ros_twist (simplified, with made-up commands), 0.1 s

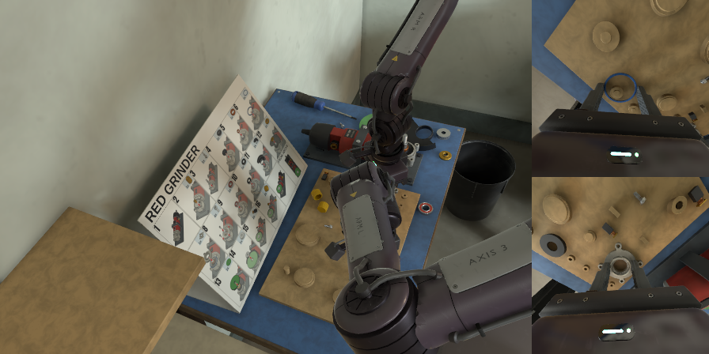R 412 -78 32, 0 0 -100, 71 -71 0, 38. L 372 125 24, 0 0 -100, 70 -71 0, 59. Base. Camera 268 613 898, 36 -55 -75, -90 -43 -12

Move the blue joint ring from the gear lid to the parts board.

right_twist: {linear: {x: 0.000, y: 0.003, z: -0.001}, angular: {x: 0.00, y: 0.00, z: 0.00}}
right_gripper: {position: 0.050}
left_twist: {linear: {x: 0.000, y: 0.000, z: 0.000}, angular: {x: 0.00, y: 0.00, z: 0.00}}
left_gripper: {position: 0.070}
cmd_vel: {linear: {x: 0.000, y: 0.000}, angular: {z: 0.00}}
